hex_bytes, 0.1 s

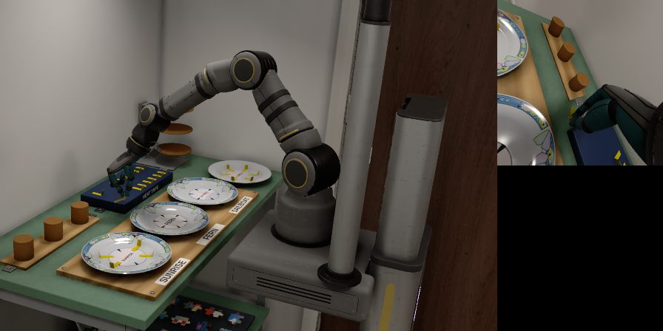R -275 665 1564, 15 99 2, -98 15 -15, 0, tips 13 32 104, 14 42 105, 5 37 58. Base. Camera 731, 3 34 94, 100 -8 0

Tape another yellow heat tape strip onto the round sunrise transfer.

8C28737F97F779A5AFFF2800800800800800800800800800800800800
